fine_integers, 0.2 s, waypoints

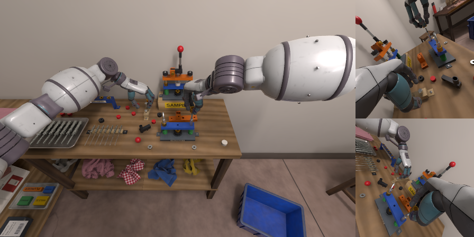R 694 -65 190, 7 1 -100, 86 50 6, 13, tips 21 40 153, 34 71 154, 9 76 154. L 843 189 78, 2 -6 -100, -17 98 -6, 40, tips 21 -27 153, 34 -88 154, 9 -88 154. Base. Head 0 46. Camera 213 0 622, 69 0 -72, 0 -100 0
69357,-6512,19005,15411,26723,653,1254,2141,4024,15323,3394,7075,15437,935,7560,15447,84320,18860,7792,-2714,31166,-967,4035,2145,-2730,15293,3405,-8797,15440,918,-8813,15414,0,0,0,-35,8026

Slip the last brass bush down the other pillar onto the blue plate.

69327,-6431,17795,15561,26732,606,44,2162,4978,15084,3266,6689,15320,912,7048,15242,84286,18825,7766,-2713,31169,-965,4064,2161,-2686,15292,3403,-8740,15439,915,-8767,15412,-13,-42,2,33,8054
